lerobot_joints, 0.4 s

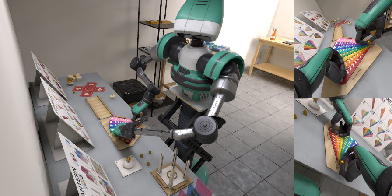R joints 33 54 -79 137 -1 -83 84, 303 -103 21, 0 1 -100, 100 0 0, 3, tips 16 34 106, 20 59 108, 6 45 63, -10 42 56, -22 41 51. L joints 56 29 -77 80 106 -50 -47, 422 -34 11, -27 -22 -94, -19 97 -17, 0, tips 17 -38 105, 19 -56 108, 6 -43 74, -10 -40 66, -21 -39 60. Torso joints 282. Base. Camera 800 743 747, -47 -73 -49, -86 51 6
{"right_j1.pos": 32.6, "right_j2.pos": 53.6, "right_j3.pos": -79.5, "right_j4.pos": 137.3, "right_j5.pos": -0.7, "right_j6.pos": -82.8, "right_j7.pos": 83.9, "right_grip.pos": 3, "right_thumb_x.pos": 16.2, "right_thumb_y.pos": 33.7, "right_thumb_z.pos": 105.6, "right_index_x.pos": 19.6, "right_index_y.pos": 58.7, "right_index_z.pos": 107.7, "right_middle_x.pos": 6.3, "right_middle_y.pos": 44.7, "right_middle_z.pos": 62.6, "right_ring_x.pos": -10.0, "right_ring_y.pos": 42.4, "right_ring_z.pos": 56.1, "right_little_x.pos": -21.8, "right_little_y.pos": 41.5, "right_little_z.pos": 51.2, "left_j1.pos": 56.1, "left_j2.pos": 29.4, "left_j3.pos": -77.1, "left_j4.pos": 79.9, "left_j5.pos": 105.6, "left_j6.pos": -49.7, "left_j7.pos": -46.8, "left_grip.pos": 0, "left_thumb_x.pos": 16.9, "left_thumb_y.pos": -38.2, "left_thumb_z.pos": 105.5, "left_index_x.pos": 18.6, "left_index_y.pos": -55.7, "left_index_z.pos": 107.7, "left_middle_x.pos": 5.8, "left_middle_y.pos": -43.4, "left_middle_z.pos": 74.2, "left_ring_x.pos": -9.8, "left_ring_y.pos": -40.5, "left_ring_z.pos": 66.3, "left_little_x.pos": -21.3, "left_little_y.pos": -38.8, "left_little_z.pos": 59.8, "t1.pos": 281.7, "forward.pos": 0.0, "left.pos": 0.0, "turn_left.pos": 0.0}

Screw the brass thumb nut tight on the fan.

{"right_j1.pos": 30.0, "right_j2.pos": 47.6, "right_j3.pos": -77.9, "right_j4.pos": 135.3, "right_j5.pos": -3.2, "right_j6.pos": -93.7, "right_j7.pos": 91.2, "right_grip.pos": 0, "right_thumb_x.pos": 21.7, "right_thumb_y.pos": 48.8, "right_thumb_z.pos": 97.6, "right_index_x.pos": 21.9, "right_index_y.pos": 42.9, "right_index_z.pos": 98.1, "right_middle_x.pos": 6.3, "right_middle_y.pos": 44.8, "right_middle_z.pos": 62.5, "right_ring_x.pos": -10.5, "right_ring_y.pos": 42.0, "right_ring_z.pos": 56.7, "right_little_x.pos": -21.3, "right_little_y.pos": 41.0, "right_little_z.pos": 51.9, "left_j1.pos": 55.8, "left_j2.pos": 29.3, "left_j3.pos": -77.1, "left_j4.pos": 79.6, "left_j5.pos": 105.7, "left_j6.pos": -49.7, "left_j7.pos": -47.2, "left_grip.pos": 1, "left_thumb_x.pos": 17.0, "left_thumb_y.pos": -35.8, "left_thumb_z.pos": 107.6, "left_index_x.pos": 18.4, "left_index_y.pos": -56.0, "left_index_z.pos": 107.9, "left_middle_x.pos": 5.7, "left_middle_y.pos": -43.5, "left_middle_z.pos": 73.4, "left_ring_x.pos": -9.8, "left_ring_y.pos": -40.5, "left_ring_z.pos": 66.4, "left_little_x.pos": -20.5, "left_little_y.pos": -38.8, "left_little_z.pos": 59.0, "t1.pos": 281.5, "forward.pos": 0.1, "left.pos": 0.0, "turn_left.pos": 0.0}
